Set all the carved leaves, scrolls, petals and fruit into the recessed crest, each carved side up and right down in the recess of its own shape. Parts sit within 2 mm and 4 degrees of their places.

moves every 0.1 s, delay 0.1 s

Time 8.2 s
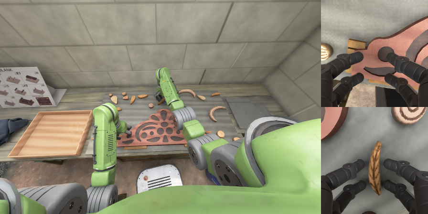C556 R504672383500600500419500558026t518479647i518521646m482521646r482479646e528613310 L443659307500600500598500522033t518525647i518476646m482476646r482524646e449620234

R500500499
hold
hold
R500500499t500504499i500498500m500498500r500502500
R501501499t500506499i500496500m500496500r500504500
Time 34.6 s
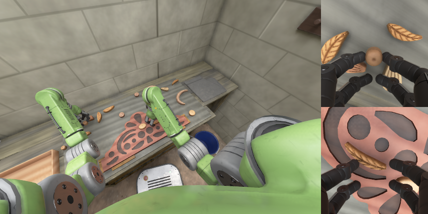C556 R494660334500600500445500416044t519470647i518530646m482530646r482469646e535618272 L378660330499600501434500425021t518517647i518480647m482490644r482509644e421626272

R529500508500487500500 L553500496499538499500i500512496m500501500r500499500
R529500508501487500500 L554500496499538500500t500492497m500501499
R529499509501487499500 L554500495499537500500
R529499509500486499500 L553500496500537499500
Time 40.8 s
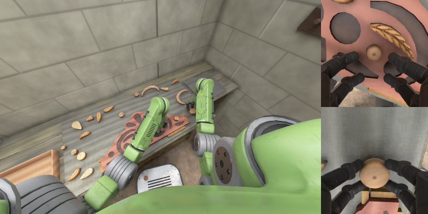C556 R560664355500600501557500418029t519477646i518523646m482523646r482477646e549614279 L499663322500600501555499584039t518526646i518471647m482476647r482524646e462621257

R499483499t500509497m500487496r500512497 L499488499i500505499r500501500
R500489499 L500492499
R500494499t500510497i500487496 L500495499
R499497499m500486496r500513496
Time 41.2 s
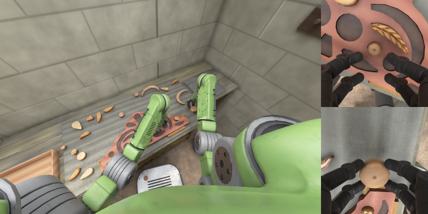C556 R560659355500600500557500418029t519478646i518522646m482523646r482477646e549612280 L499659322500600500555500583033t518524646i518475646m482476647r482524646e463619257

L499499499
hold
Ri500486495m500485495r500514496
Rt499510497i500485495 B500500501
Rt499511496 B500497507
B500493518
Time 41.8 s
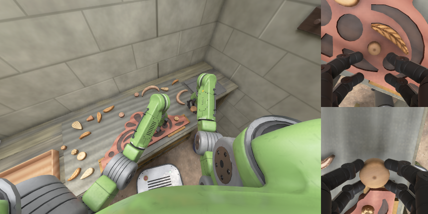C556 R560659355500600500557500418029t519478646i518522646m482523646r482477646e549611280 L499659322500600500555500584033t518524646i518475646m482476647r482524646e463619257

B499488530
B499483542
B500479553
B500476561
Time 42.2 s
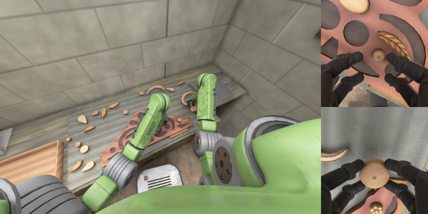C555 R560659355500600500557500418029t519478646i518522646m482523646r482477646e549612280 L499659322500600500555499584033t518524646i518475646m482476647r482524646e463619258

B500473567
R500499499 B500472572
B500471575
B500471575
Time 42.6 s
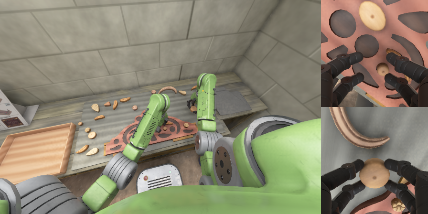C556 R560659355500600500557500418029t519478646i518522646m482523646r482477646e549611280 L499659322500600500555500584033t518524646i518475646m482476647r482524646e462619257

B500472572
B500474567
B500476562
B500479553
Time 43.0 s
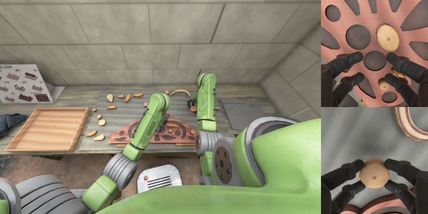C556 R559659355500600500557500418029t519478646i518522646m482523646r482477646e549611280 L499659322500600500555500584033t518524646i518475646m482476647r482524646e462619257

B500483543
B500488531
B500493519
hold
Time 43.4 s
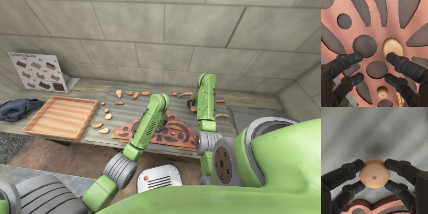C556 R559659355500600500557500418029t519478646i518522646m482523646r482477646e548611280 L499659322500600500555500584033t518524646i518475646m482476647r482524646e462619257

hold
hold
hold
hold
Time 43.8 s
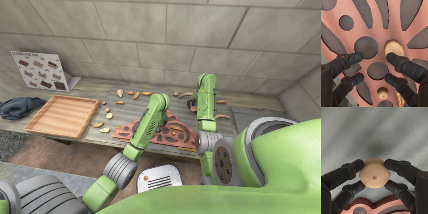C556 R560659355500600500557500418029t519478646i518522646m482523646r482477646e549611280 L499659322500600500555500584033t518524646i518475646m482476647r482524646e463619257

R499499499500501500500 L499500499m500501500
R494499498500504500500 L490499500500497500500t500499500i500501500m500502500r500499500
R487499496500509500500 L478499501500494500500t500496499i500506499m500507498r500493498
R479499493500515500500 L465500501500490500500t500498500i500501500m500501500r500498500
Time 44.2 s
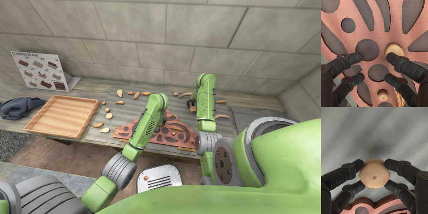C556 R557659354500600500551500414029t519478646i518522646m482523646r482477646e548612279 L494659322500600500551500586030t518523646i518477646m482478646r482523646e460619256

R472500491500520500500 L453501502500487500500t500498499i500503499m500504499r500497499
R466501489500525500500 L444501504500484500500t500494499i500508498m500508498r500492498
R463501488500528500500 L438501505500483500500t500499500i500501500m500501500r500499500
R463501486500529500500 L435501505500482501500t500502501i500498501m500496501r500503501
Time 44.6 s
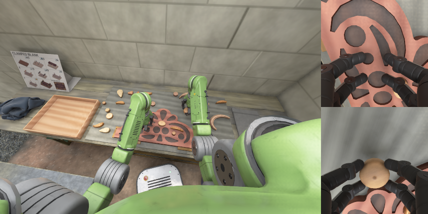C556 R543659350500600500516500401029t519478646i518522646m482523646r482477646e545616276 L471660324501600500530499595020t518518645i518482645m482484645r482517645e454620252

R464501483500529501500 L435502505500481501500
R466502479500529501500 L435502504500481501500t500502501
R469502475500529501500 L434502504500481501500
R471501472499529501500e498504481 L434502505500481501500
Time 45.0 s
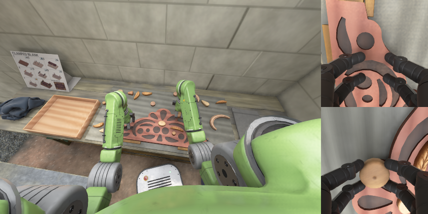C556 R528660342500600501472501404029t519478646i518522646m482523646r482477646e543620269 L443661326501600500502500600028t518522647i518478646m482478646r482522646e448620253

R473502471499529500500e500500480 L434502505500481501500
R474502470499529500500e502500480 L434502505500481501500
R476503469499529501500e504500481 L436503505500482501500
R479502472500526501500e504502484 L442502505500484502500e488499511
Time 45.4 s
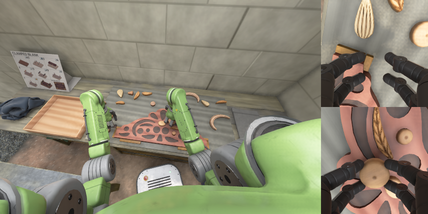C556 R517661329500600500434501425029t519478646i518522646m482523646r482477646e544620260 L414662329501600500473501596028t518522647i518478646m482478646r482522646e440620260

R482502475500523501500 L450502504500486502500
R486502480499518501500e504500491 L460501503500488501500
R490501485499513500500 L470500503501491501500
R493501490499509500500 L481500502501494501500
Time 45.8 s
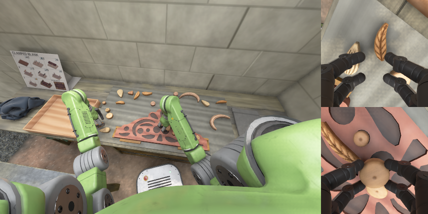C556 R510662320500600500416501446029t519478646i518522646m482523646r482477646e546621255 L396663330501600500456500590028t518522647i518478646m482478646r482522646e432618265

R496501493500506501500 L489500501500497501500
L495499500
hold
R501499499499500500500
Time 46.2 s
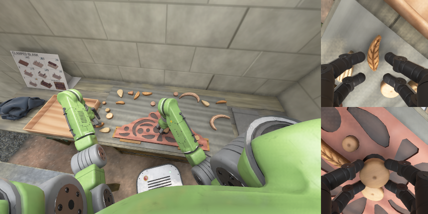C556 R509663318500600501413500451029t519478646i518522646m482523646r482477646e546622254 L392663331500600500454500589028t518522647i518478646m482478646r482522646e431618266

hold
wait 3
R501500500
L502499500
hold
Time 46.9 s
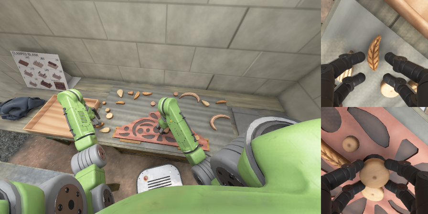C556 R509663318500600500413500451029t519478646i518522646m482523646r482477646e546622255 L393663331500600500454500589028t518522647i518478646m482478646r482522646e431618266

hold
Rt500510497m500484494r500515495
hold
R501502499501499500500 L501502499
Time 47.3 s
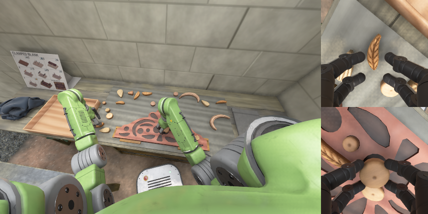C556 R509663318500600500413500451029t519478646i518522646m482523646r482477646e546622255 L393663331500600500454500589028t518522647i518478646m482478646r482522646e431618266

R501506499501497500500 L501508498
R501508499500496500500 L501513498
R501509499500497500500 L501514498
R501509500500498500500 L501512499
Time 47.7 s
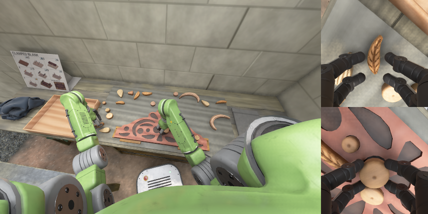C556 R509666319500600500415500447029t519478646i518522646m482523646r482477646e546624254 L393668331500600500454500589028t518522647i518478646m482478646r482522646e431621265

R500508499 L500511499
R500506499 L500509499
R501504499 L501506499
R501502499 L501503499
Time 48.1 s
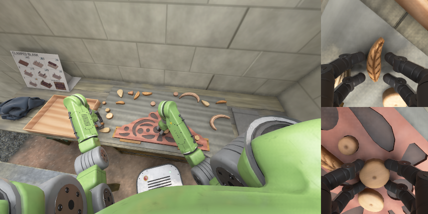C556 R509669318500600500416500446029t519478646i518522646m482523646r482477646e547625254 L393673331500600500454500589028t518522647i518478646m482478646r482522646e431623265

hold
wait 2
Rt500505499i500493498m500492498r500507498 L501500499t500494499i500505500m500505500r500495500
R501501499t500499500i500499500m500499500r500501500 L501501499t500489499i500510500m500511500r500490500
Ri500501500m500501500r500499500 Lt500497499i500503499m500503499r500497499
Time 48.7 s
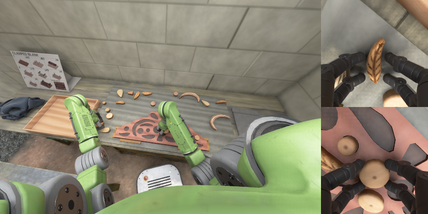C556 R509669318500600500416500446029t519477646i518523646m482523646r482477646e547625254 L393673331500600500454500589023t518519646i518480646m482480646r482520646e432623265

Rt500498500i500501500m500501500r500499500 L500500500t500495498i500508497m500508497r500492497
Rt500498500i500502500m500502500r500498500 Lt500492496i500514494m500511495r500488495
Rt500497500i500503500m500502500r500497500 Lt500490496i500515494m500514494r500487495
Rt500496500i500504500m500504500r500496500 Lt500494498i500509497m500507498r500493498
